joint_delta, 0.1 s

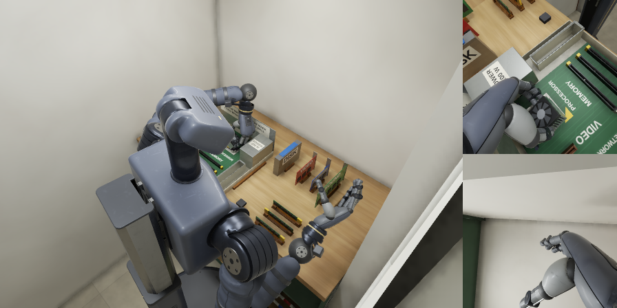R joints -20 4 1 140 114 -5 16, 422 -192 341, 44 58 68, 82 -56 -5, 96, tips 15 -12 123, 21 106 124, 4 106 125, -13 107 122, -28 104 102. L joints 57 55 -58 87 89 -102 -58, 453 358 83, -27 44 -86, 11 90 43, 48, tips 16 -14 124, 23 -79 125, 6 -75 126, -10 -43 56, -22 -42 51. Torso joints 683. Base. Camera -167 -499 1088, 40 57 -72, 81 -59 -2

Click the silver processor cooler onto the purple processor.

R501500500498500500500500i500500500r500500500 L493497500492501510490485t503463490i499517497m500517494r500501500l500500500 B500500500
